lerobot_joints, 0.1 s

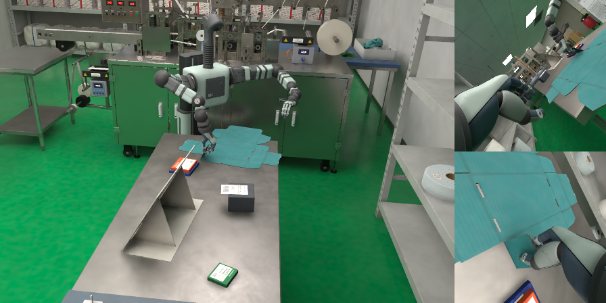R joints 130 49 35 100 48 -22 -93, 467 -313 848, -23 -30 -93, 57 73 -38, 1, tips 14 32 104, 18 47 106, 3 44 104, -10 40 101. L joints 101 81 66 107 7 -35 -103, 492 238 933, 30 -55 -78, -37 69 -62, 31, tips 12 -18 104, 18 -61 105, 3 -61 105, -10 -62 102. Torso joints 650. Base. Camera 2076 -1484 1814, -70 57 -44, 62 78 3
{"right_j1.pos": 130.4, "right_j2.pos": 49.3, "right_j3.pos": 34.6, "right_j4.pos": 100.3, "right_j5.pos": 47.5, "right_j6.pos": -22.0, "right_j7.pos": -92.9, "right_grip.pos": 1, "right_thumb_x.pos": 14.0, "right_thumb_y.pos": 31.9, "right_thumb_z.pos": 103.9, "right_index_x.pos": 17.6, "right_index_y.pos": 46.9, "right_index_z.pos": 106.3, "right_middle_x.pos": 3.0, "right_middle_y.pos": 43.6, "right_middle_z.pos": 104.1, "right_ring_x.pos": -10.1, "right_ring_y.pos": 39.7, "right_ring_z.pos": 101.3, "left_j1.pos": 101.3, "left_j2.pos": 81.3, "left_j3.pos": 66.3, "left_j4.pos": 106.5, "left_j5.pos": 6.7, "left_j6.pos": -34.8, "left_j7.pos": -103.0, "left_grip.pos": 38, "left_thumb_x.pos": 12.4, "left_thumb_y.pos": -17.5, "left_thumb_z.pos": 104.3, "left_index_x.pos": 17.6, "left_index_y.pos": -61.0, "left_index_z.pos": 105.2, "left_middle_x.pos": 3.5, "left_middle_y.pos": -61.3, "left_middle_z.pos": 105.0, "left_ring_x.pos": -10.4, "left_ring_y.pos": -61.6, "left_ring_z.pos": 102.2, "t1.pos": 649.6, "forward.pos": 0.0, "left.pos": 0.0, "turn_left.pos": 0.0}

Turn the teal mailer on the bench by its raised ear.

{"right_j1.pos": 130.4, "right_j2.pos": 49.3, "right_j3.pos": 34.6, "right_j4.pos": 100.3, "right_j5.pos": 47.5, "right_j6.pos": -22.0, "right_j7.pos": -92.9, "right_grip.pos": 5, "right_thumb_x.pos": 14.0, "right_thumb_y.pos": 29.8, "right_thumb_z.pos": 102.9, "right_index_x.pos": 17.7, "right_index_y.pos": 49.9, "right_index_z.pos": 105.9, "right_middle_x.pos": 2.4, "right_middle_y.pos": 46.8, "right_middle_z.pos": 104.2, "right_ring_x.pos": -10.1, "right_ring_y.pos": 43.2, "right_ring_z.pos": 101.3, "left_j1.pos": 101.3, "left_j2.pos": 81.3, "left_j3.pos": 66.3, "left_j4.pos": 106.5, "left_j5.pos": 6.7, "left_j6.pos": -34.8, "left_j7.pos": -103.0, "left_grip.pos": 39, "left_thumb_x.pos": 12.2, "left_thumb_y.pos": -17.5, "left_thumb_z.pos": 104.2, "left_index_x.pos": 17.6, "left_index_y.pos": -61.8, "left_index_z.pos": 105.4, "left_middle_x.pos": 3.5, "left_middle_y.pos": -60.5, "left_middle_z.pos": 105.0, "left_ring_x.pos": -10.4, "left_ring_y.pos": -61.8, "left_ring_z.pos": 102.2, "t1.pos": 649.6, "forward.pos": 0.0, "left.pos": 0.0, "turn_left.pos": 0.0}
